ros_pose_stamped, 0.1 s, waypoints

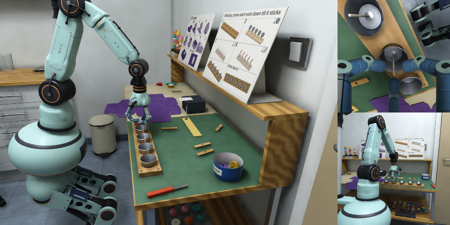R 321 -104 70, -2 0 -100, -50 87 1, 29, tips 0 -23 133, 20 11 133, -19 11 133. Base. Camera 249 -1064 503, 19 91 -38, 98 -21 -1
pose: {position: {x: 0.3208, y: -0.1039, z: 0.0699}, orientation: {x: 0.257, y: -0.966, z: -0.005, w: 0.008}}
gripper: {position: 0.0292}
thumb: {thumb_x: 0.0000, thumb_y: -0.0229, thumb_z: 0.1328}
index: {index_x: 0.0196, index_y: 0.0112, index_z: 0.1329}
middle: {middle_x: -0.0194, middle_y: 0.0112, middle_z: 0.1327}
base: {forward: 0.0000, left: 0.0000, turn_left: 0.000}

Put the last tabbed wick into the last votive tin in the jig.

pose: {position: {x: 0.3219, y: -0.1036, z: 0.0829}, orientation: {x: 0.257, y: -0.966, z: -0.005, w: 0.008}}
gripper: {position: 0.0298}
thumb: {thumb_x: 0.0000, thumb_y: -0.0233, thumb_z: 0.1335}
index: {index_x: 0.0206, index_y: 0.0112, index_z: 0.1330}
middle: {middle_x: -0.0193, middle_y: 0.0110, middle_z: 0.1326}
base: {forward: 0.0000, left: 0.0002, turn_left: 0.000}
